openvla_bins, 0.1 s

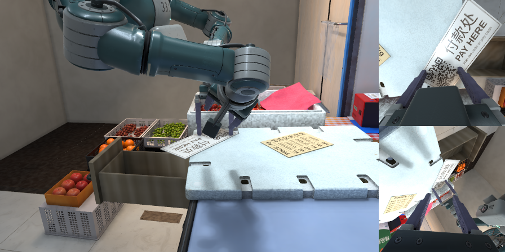R 68 -23 658, -8 24 97, -78 -62 9, 56. L 75 15 889, 4 97 25, -99 1 13, 80. Camera 1237, -5 -94 -34

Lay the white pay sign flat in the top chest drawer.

122 132 132 139 134 136 162 128 128 128 128 128 128 255
